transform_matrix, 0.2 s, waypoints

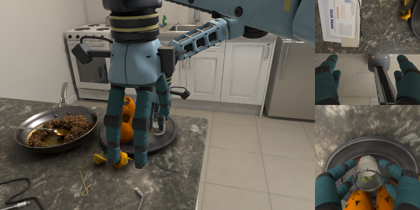R 618 -129 51, 10 0 -99, 0 100 0, 44, tips 19 -30 130, 19 30 131, -19 30 131, -19 -30 131. L 535 237 265, 0 0 -100, 0 -100 0, 112, tips 19 66 131, 19 -66 131, -19 -66 131, -19 66 131. Camera 427 519 457, 25 -85 -46, -96 -26 -4
right matrix: -0.994 -0.001 0.105 0.618 -0.001 1.000 0.000 -0.129 -0.105 0.000 -0.994 0.051; gripper: 0.044; thumb: 0.019 -0.030 0.130; index: 0.019 0.030 0.131; middle: -0.019 0.030 0.131; ring: -0.019 -0.030 0.131
left matrix: 1.000 0.001 -0.003 0.535 0.001 -1.000 -0.001 0.237 -0.003 0.001 -1.000 0.265; gripper: 0.112; thumb: 0.019 0.066 0.131; index: 0.019 -0.066 0.131; middle: -0.019 -0.066 0.131; ring: -0.019 0.066 0.131

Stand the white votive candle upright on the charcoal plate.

right matrix: -0.994 0.000 0.105 0.618 0.000 1.000 0.001 -0.130 -0.105 0.001 -0.994 0.068; gripper: 0.062; thumb: 0.018 -0.039 0.131; index: 0.019 0.040 0.131; middle: -0.019 0.040 0.131; ring: -0.019 -0.040 0.131
left matrix: 1.000 0.001 -0.002 0.535 0.001 -1.000 0.000 0.237 -0.002 0.000 -1.000 0.265
